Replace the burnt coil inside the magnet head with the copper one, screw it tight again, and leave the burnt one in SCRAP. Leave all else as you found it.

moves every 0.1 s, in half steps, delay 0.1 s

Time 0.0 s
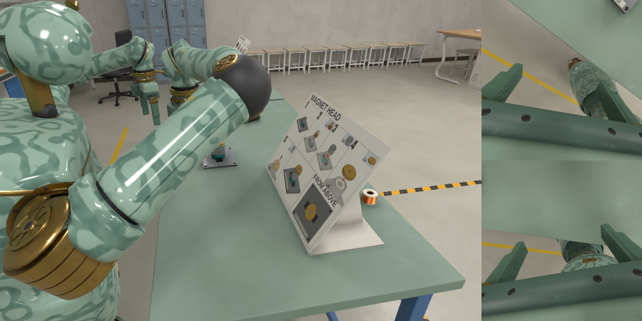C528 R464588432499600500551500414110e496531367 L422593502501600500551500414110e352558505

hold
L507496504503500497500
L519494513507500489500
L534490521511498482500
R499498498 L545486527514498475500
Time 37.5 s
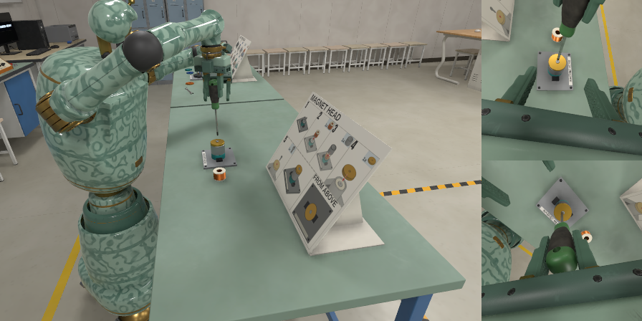C528 R476576510500600501592500461033e439530447 L476586531497567426400500505072e450564637

R498498501500500500500
hold
R496500499
R497506497
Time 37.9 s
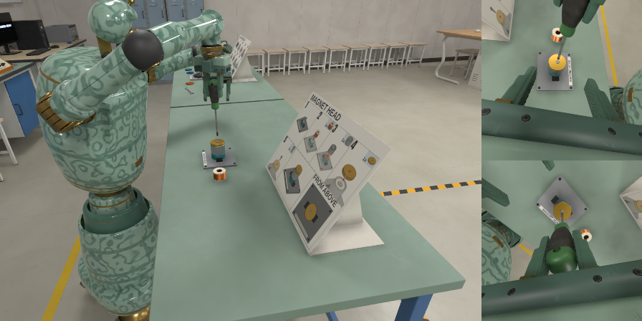C528 R475576510500600500592500461033e439529448 L476586531497567426400500505072e450564637

R497510495
R497512495
R499512498
R498508500
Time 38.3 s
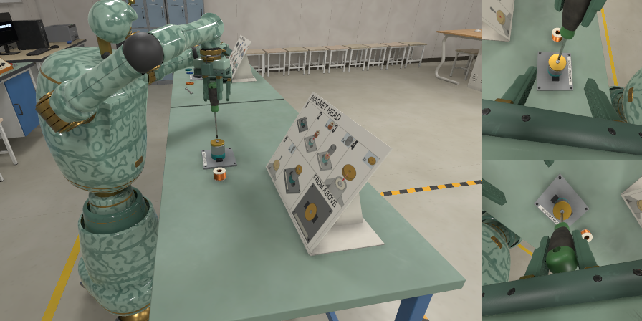C528 R475579509500600500592500461033e440531446 L476586531497567426400500505072e450564637

R498508500
R498510500
R498508500
hold
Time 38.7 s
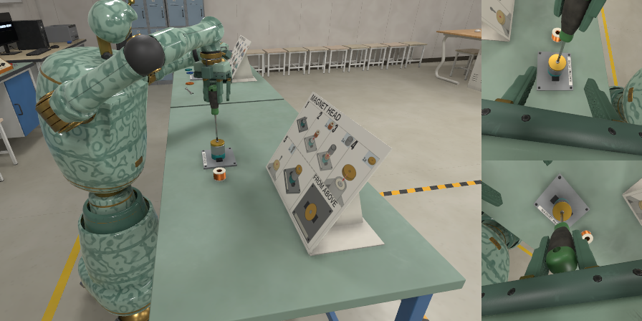C528 R475581509501600500592499461033e440532446 L476586531497567426400500505072e450564637

R498502501
hold
hold
R500502502500458502500
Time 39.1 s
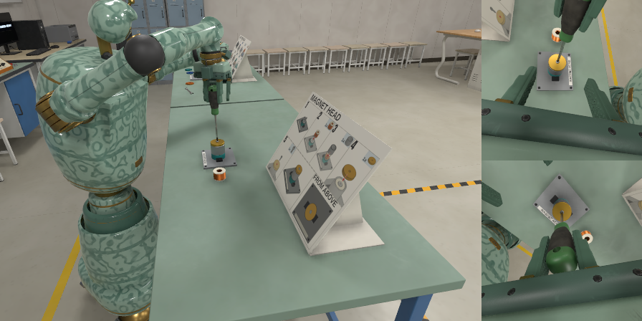C528 R475581509501600500592499461033e440532446 L476586531497567426400500505072e450564637

R500502500500418502500
R500502502500404502500
R499502498502400500500
R499500498502402500500
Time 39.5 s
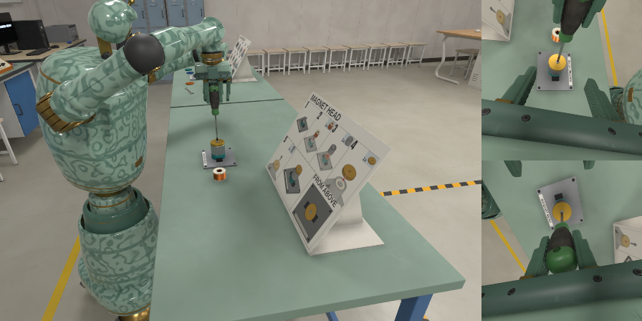C528 R475581509500600499598500518033e440531446 L476586531497567426400500505072e450564637

R498500500500400500500
R497502503498402500500
R500502500500402500500
R498502501500400500500
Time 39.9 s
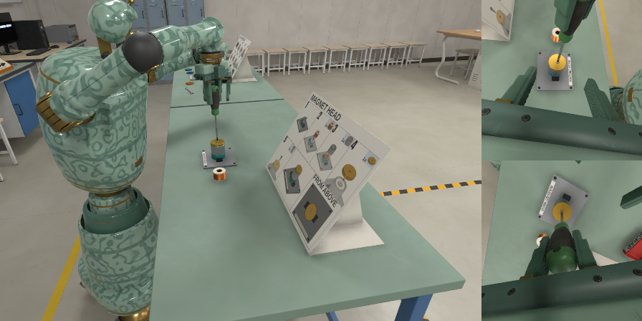C528 R475581509500600499560500580033e440530446 L476586531497567426400500505072e450564637

R500502502500400500500
R501502502500402502500
R502502500501402502500
R500502500502402500500
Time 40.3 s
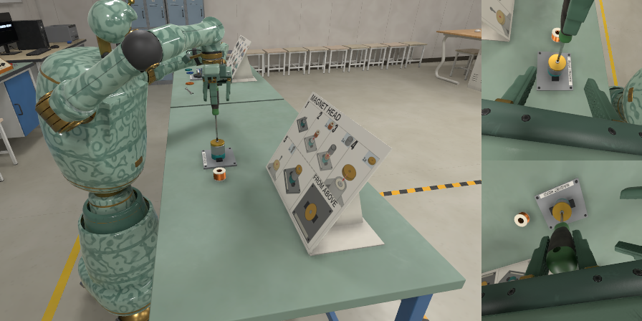C528 R475581509500600499489501599033e439529447 L476586531497567426400500505072e450564637

R500502502502408500500
R500502502502444500500
R500502502502480500500
hold
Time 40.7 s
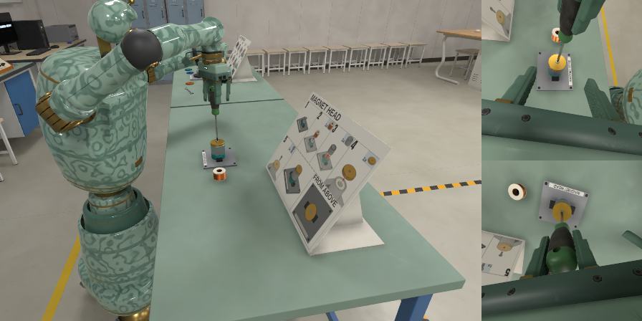C528 R475581509500600499440501580033e439529447 L476586531497567426400500505072e450564637

hold
R500502502502460500500
R500502500502418500500
R500502500502404500500
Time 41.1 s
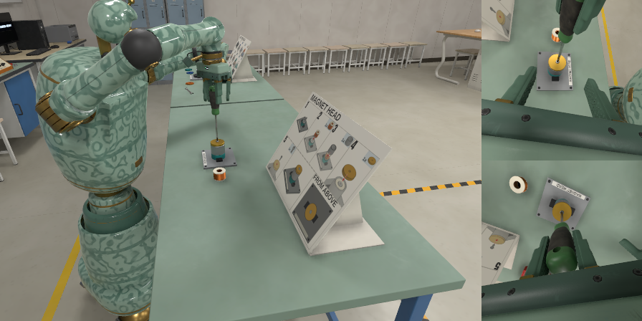C528 R475581509500600499424501565033e439529447 L476586531497567426400500505072e450564637

R500502500502402500500
R500502500502402500500
R500502500502402500500
R500502498502402500500
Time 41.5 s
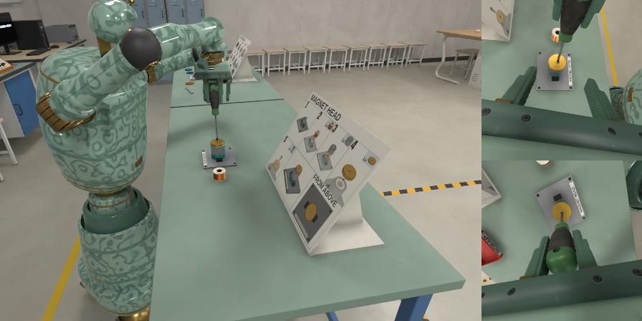C528 R475581509500600499400500496033e439529447 L476586531497567426400500505072e450564637

R498502501500402500500
R498502500500402500500
R502502500500402502500
R500502500500402502500
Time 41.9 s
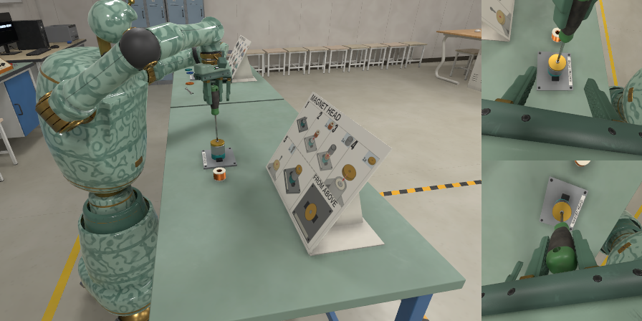C528 R475581509501600500429500429033e438528446 L476586531497567426400500505072e450564637

R498502500500402500500
R498502500500400500500
R500502498500408502500
R500496498500444502500
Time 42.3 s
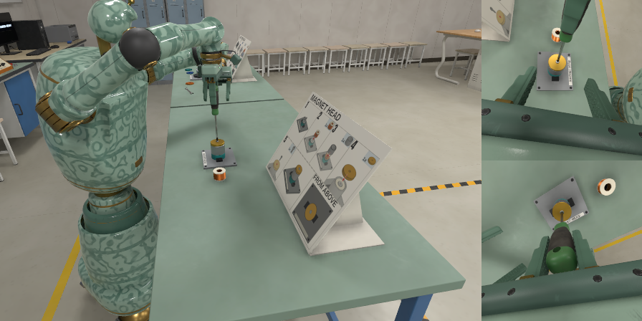C528 R475581509500600500496500400033e438528446 L476586531497567426400500505072e450564637

R498490501498488500500
R498490501498540500500
R500494498500582500500
R502498499500600500500
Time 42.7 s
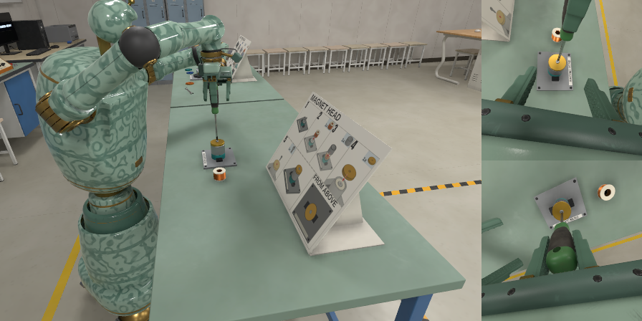C528 R475580509500600500490500401032e438527447 L476586531497567426400500505072e450564637

R498498500500604498500
R496498501500602498500
R497498497502602499500
R500500498502602500500
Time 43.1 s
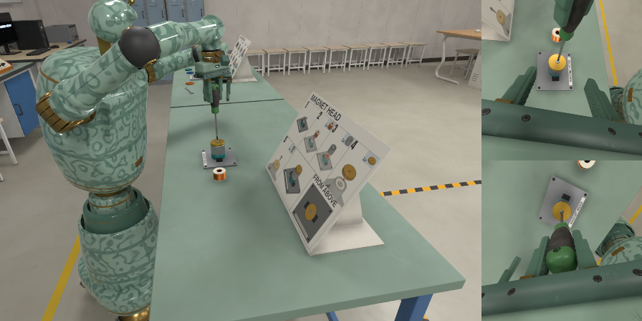C528 R475580509500600500423500437032e438528447 L476586531497567426400500505072e450564637

R500500500500604500500
R498498500500604500500
R496498499500602498500
R496498499500604498500
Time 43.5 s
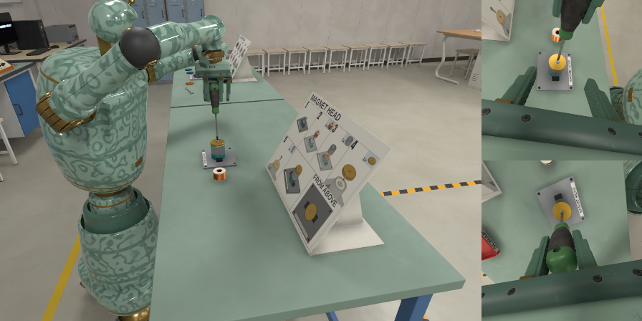C528 R476580509500600500400500509032e438528446 L476586531497567426400500505072e450564637

R498498501500604500500
R500498502500602500500
R500500502500602500500
R496500499500604498500
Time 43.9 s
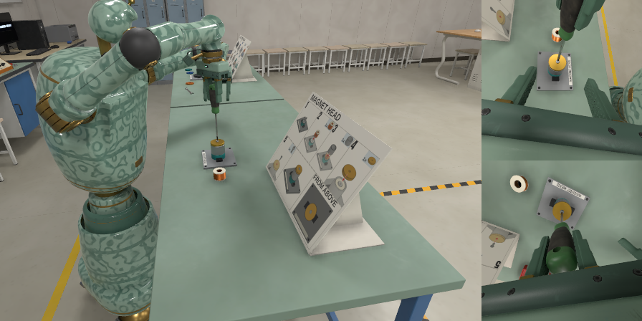C528 R475580509500600500436500577032e438528447 L476586531497567426400500505072e450564637

R496498499500604498500
R500498500500604500500
R500498502500602500500
R498498501500602498500
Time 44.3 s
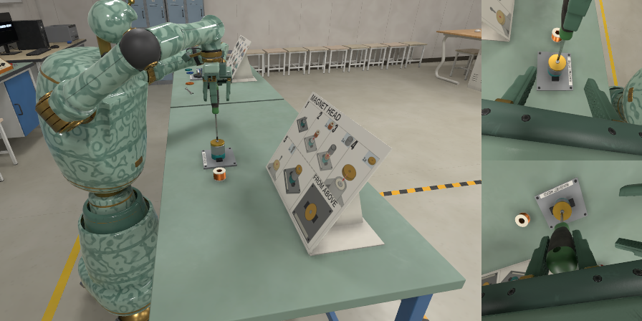C528 R475580509500600500509500600032e439529446 L476586531497567426400500505072e450564637

R498498501500604498500
R498498501500604500500
R498500501500604500500
R500500500500602500500
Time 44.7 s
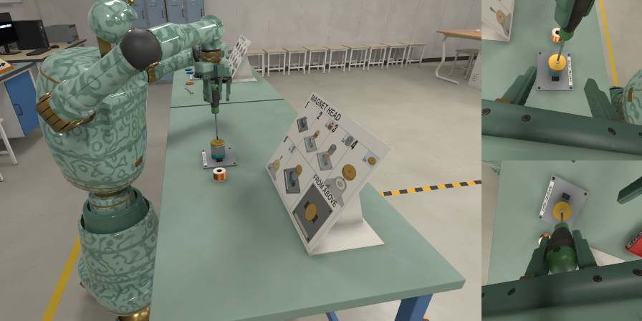C528 R475580509500600500577500563032e439529446 L476586531497567426400500505072e450564637

R501500496502594500500
R500504500500560500500
R498510500500522500500
R498508501
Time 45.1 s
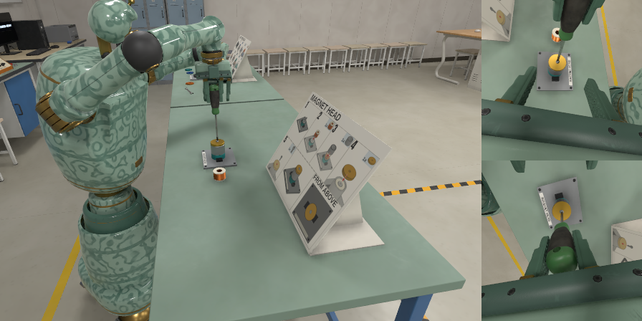C528 R475581509500600500599500513032e439530446 L476586531497567426400500505072e450564637

hold
hold
hold
R499504498500456500500
R499504498500412500500
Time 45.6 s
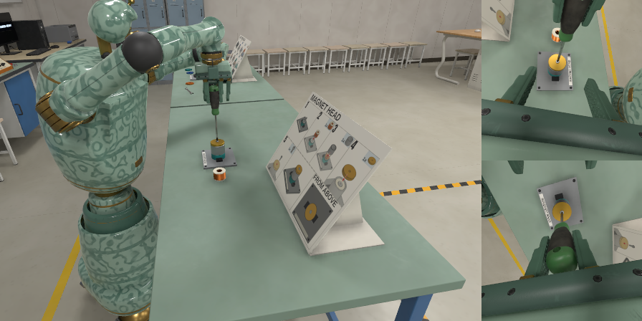C528 R475581509500600500599500512032e440530446 L476586531497567426400500505072e450564637

R498504500498396500500
R498504500498394500500
R498504500498394500500
R499504498500394500500
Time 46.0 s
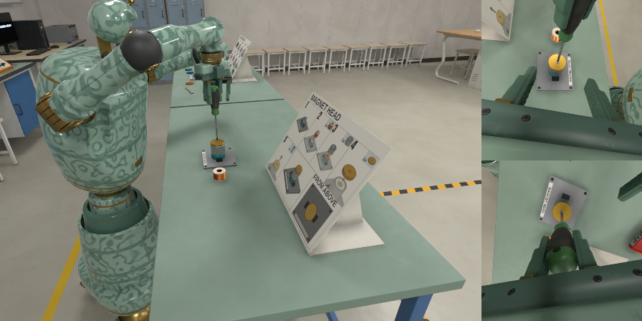C528 R475581509500600500567500574033e439530446 L476586531497567426400500505072e450564637

R498504500498394500500
R498504500498394500500
R502504500498394501500
R502504499500394502500
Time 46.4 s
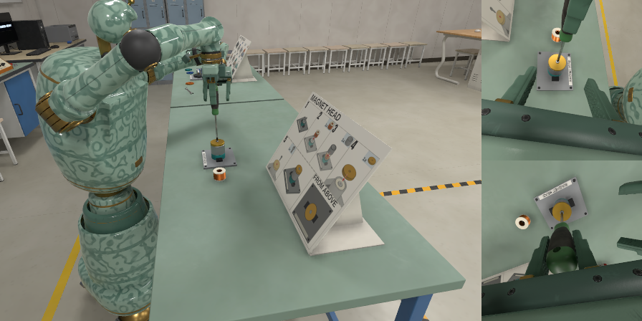C528 R475581509501600500495500600033e439529446 L476586531497567426400500505072e450564637

R499504498500396500500
R500504498500396500500
R498504500498394500500
R498504501498394500500
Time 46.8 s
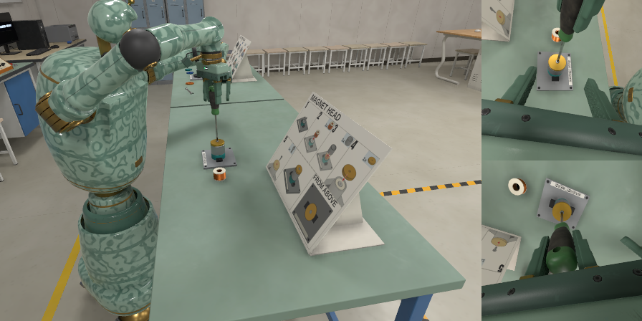C528 R475581509500600500426500568033e439529446 L476586531497567426400500505072e450564637

R500504498500394500500
R502504499500394502500
R502504499500394502500
R498504501498394500500
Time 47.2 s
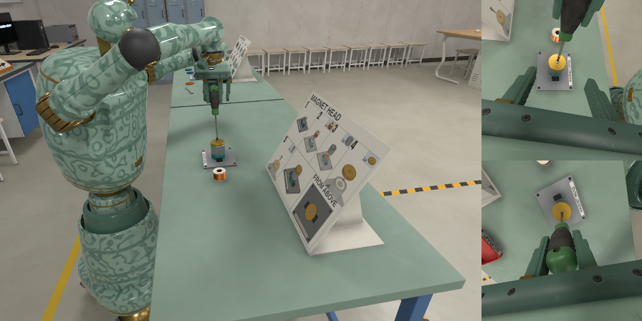C528 R475581508500600501400500495033e438528446 L476586531497567426400500505072e450564637

R498504501498396500500
R502504500500396502500
R500504500500394502500
R498504500500394500500
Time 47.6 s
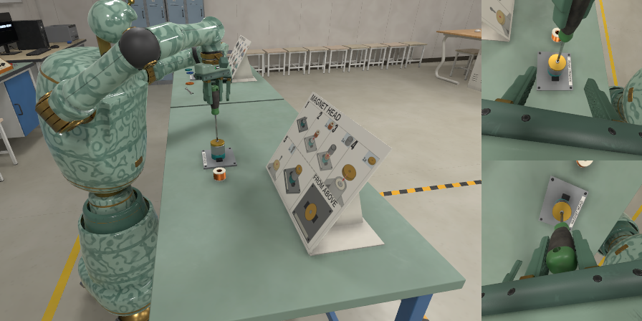C528 R476581509500600500433500426033e438528447 L476586531497567426400500505072e450564637

R498504500500394500500
R500504502498400501500
R500498502498438501500
R499492498500484500500
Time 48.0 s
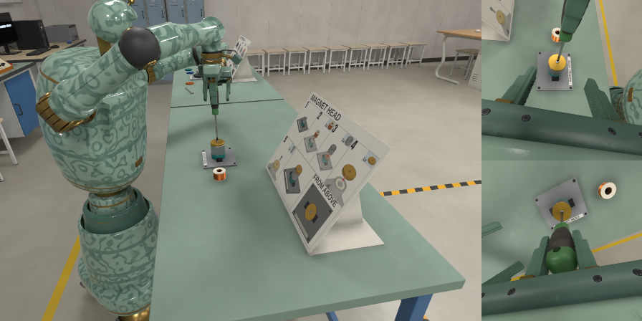C528 R476581509500600500503500400033e438528447 L476586531497567426400500505072e450564637

R499490498500538500500
R499494498500582500500
R498498501500600498500
R498498500500602498500
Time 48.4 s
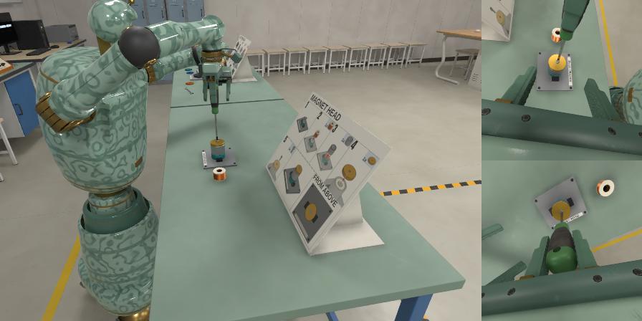C528 R476580509500600500480500402032e438527447 L476586531497567426400500505072e450564637

R500498500500604500500
R500498500500602500500
R496500501500602498500
R496498499500604498500
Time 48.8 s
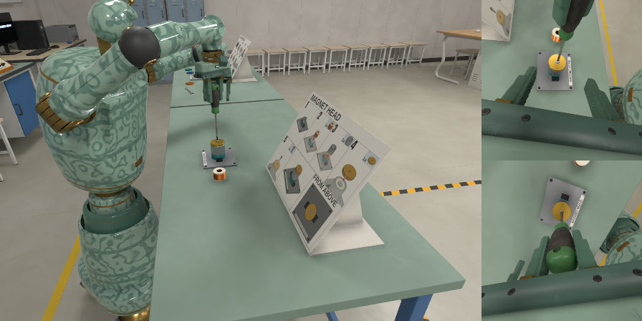C528 R476580509500600500417500444032e438527447 L476586531497567426400500505072e450564637

R497498497502604499500
R500500498502602500500
R500500502500604500500
R498498501500604500500
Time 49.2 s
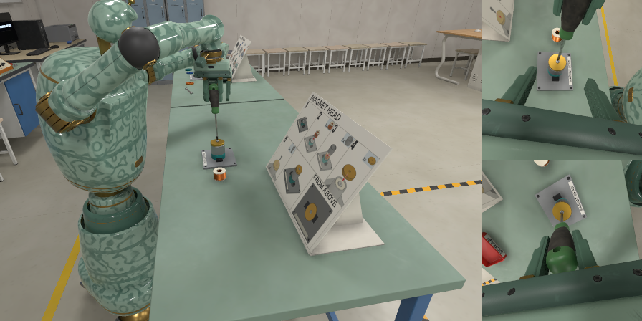C528 R476580508500600501402500519032e438528446 L476586531497567426400500505072e450564637

R496498499500602498500
R498498500500604500500
R498500501500602500500
R500500502500602500500
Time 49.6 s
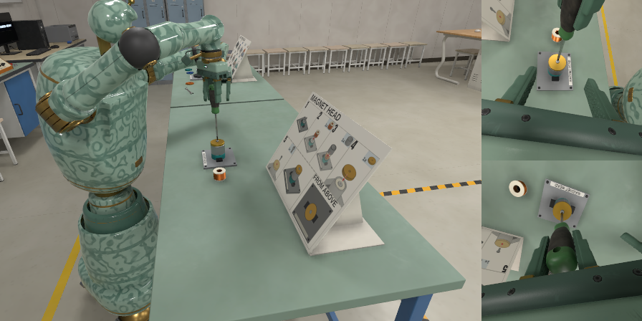C528 R475580508500600500445500583032e438528446 L476586531497567426400500505072e450564637

R500498500500604500500
R498498500500602500500
R498498500500602498500
R498498501500604498500
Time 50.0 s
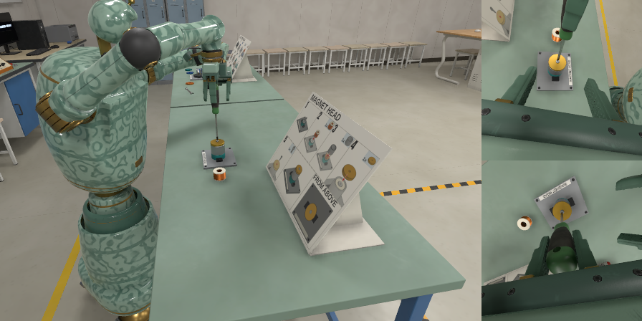C528 R475580509500600500519500598032e438528447 L476586531497567426400500505072e450564637

R500498502500604500500
R500498502500602500500
R500498500500602500500
R500500500500596500500
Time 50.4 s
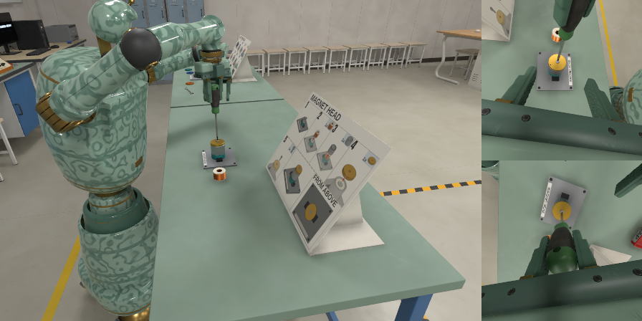C528 R475580509500600500583500556032e439529447 L476586531497567426400500505072e450564637

R498506500500560500500
R498510500500520500500
R498508500
hold
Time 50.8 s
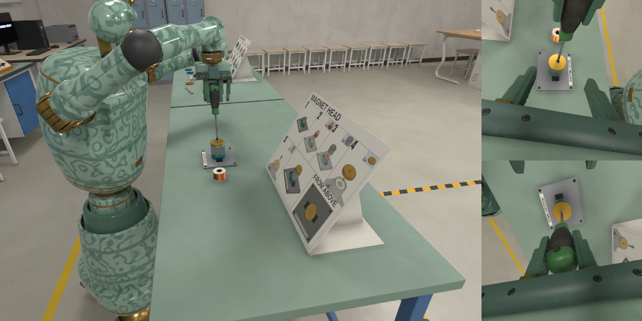C528 R475581509500600500599500513032e439530446 L476586531497567426400500505072e450564637

hold
R499504498500500500500
hold
hold
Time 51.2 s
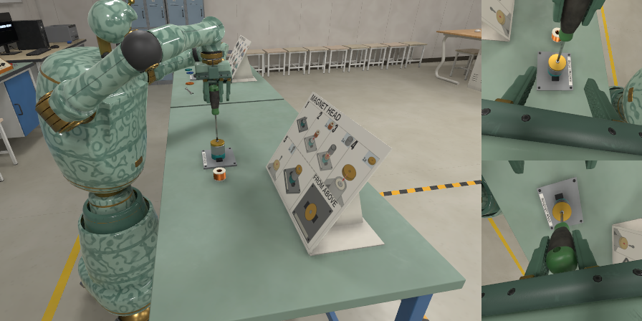C528 R475581509500600500599500513032e439530446 L476586531497567426400500505072e450564637

R498504500498456500500
R498504500498412500500
R498504500498396500500
R498504500498396500500
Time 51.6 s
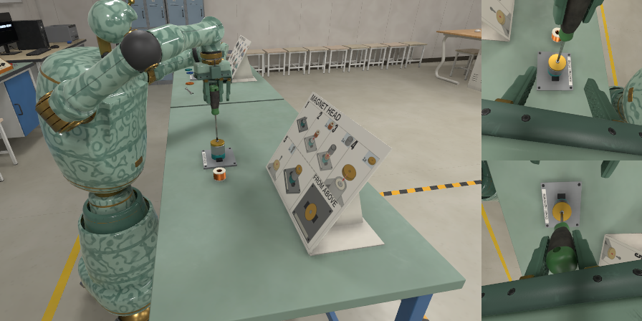C528 R475581509500600501590500543033e439529446 L476586531497567426400500505072e450564637

R498504500498394500500
R500504500498394501500
R500504500498394501500
R499506498500394500500
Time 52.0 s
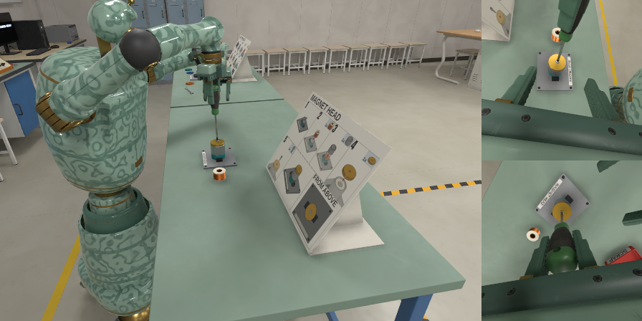C528 R475581509500600500534500594033e439529446 L476586531497567426400500505072e450564637

R499506498500394500500
R499506498500394500500
R502506500498394501500
R502506500498394501500
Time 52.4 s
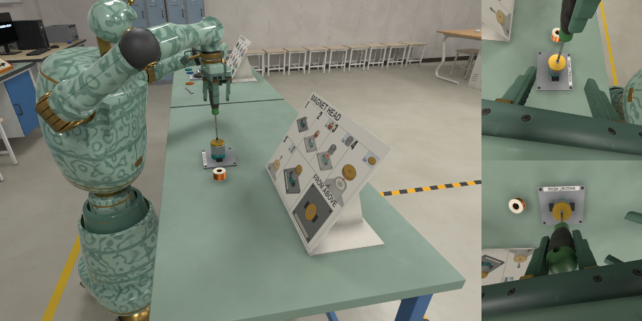C528 R475581509500600500457500591033e438528446 L476586531497567426400500505072e450564637

R499506498500394500500
R499506498500396500500
R499506498500394500500
R501506502498392501500
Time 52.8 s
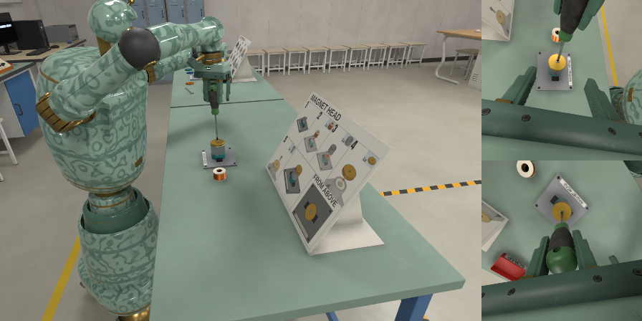C528 R475581509500600500406500534033e438528446 L476586531497567426400500505072e450564637

R501506502498394501500
R502506500500394502500
R498506500500396500500
R498506500500396500500
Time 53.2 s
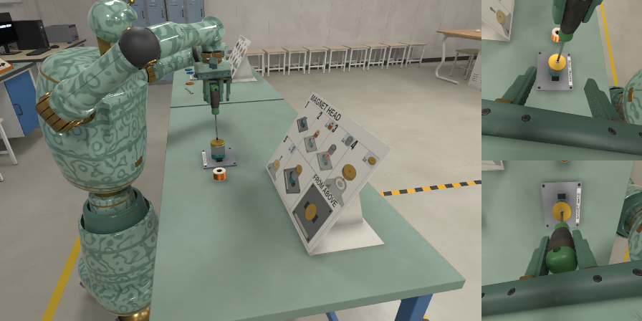C528 R476581509500600500410500457033e438528447 L476586531497567426400500505072e450564637

R500506500500394502500
R500506498500394502500
R500506500500394502500
R499504498500402500500
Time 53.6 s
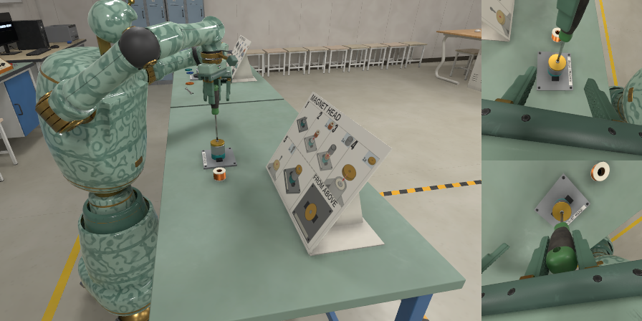C528 R476581509500600500467500406033e438528447 L476586531497567426400500505072e450564637

R498500501498438500500
R498494501498484500500
R499492498500538500500
R500494498500582500500
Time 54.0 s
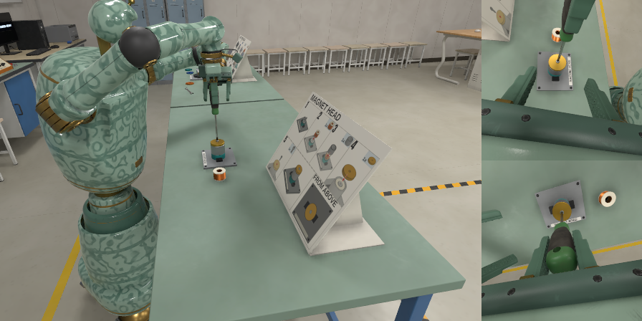C528 R475581509500600500510500401032e438527447 L476586531497567426400500505072e450564637

R500498500500600500500
R500498500500602500500
R498498500500602498500
R498498500500604498500
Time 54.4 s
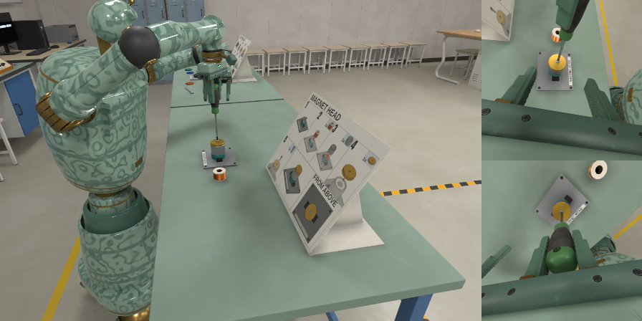C528 R476580509500600500445500417032e438527447 L476586531497567426400500505072e450564637

R497498497502602499500
R500498498502602500500
R500500502500604500500
R498500501500602500500
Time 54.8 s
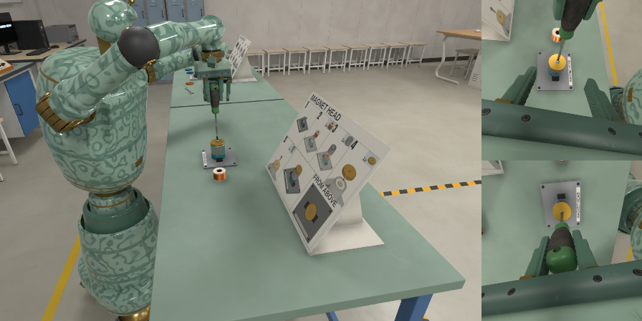C528 R476580508500600500402500480032e438528446 L476586531497567426400500505072e450564637

R496498499500602498500
R496498499500602498500
R498500500500604500500
R498500501500604500500
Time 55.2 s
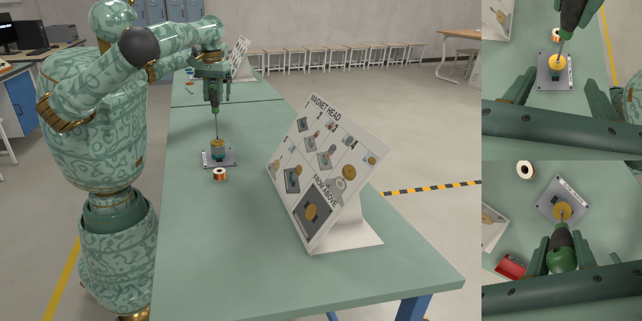C528 R475580508500600500417500555032e438528446 L476586531497567426400500505072e450564637

R498498501500604500500
R500498502500602500500
R500498500500604500500
R496500499500604498500
